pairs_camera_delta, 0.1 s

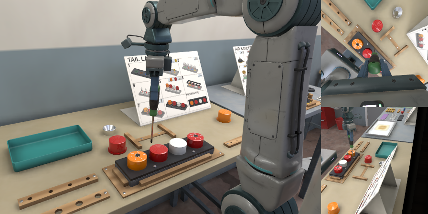R -18 -40 748, -5 91 40, 6 -40 91, 31. Base. Camera 1351, 6 -92 -40

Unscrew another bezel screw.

position x=+11 y=-3 z=+8 rotation rx=-1.6 ry=+24.7 rz=+10.7 grip=-31 | base forward=+0 left=+0 turn_left=+0.0
